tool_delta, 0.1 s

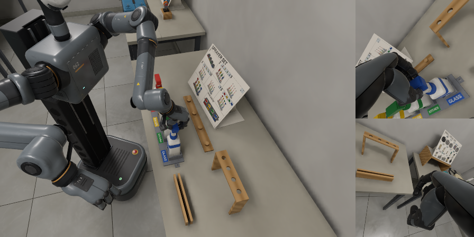R -218 635 237, -1 100 0, 94 1 -33, 11, tips 17 27 107, 26 65 109, 6 44 74, -13 40 67. L -9 724 568, -23 96 15, -93 -17 -32, 20, tips 17 -27 123, 25 -62 125, 6 -63 124, -14 -43 56. Base. Camera 1720, 0 76 65, 100 0 0

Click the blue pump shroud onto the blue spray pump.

R500500500500500500501t500500500i499500500m500500500r500500500 L501499505500500500485t504472490i499515495m500513494r500500500 B500500500
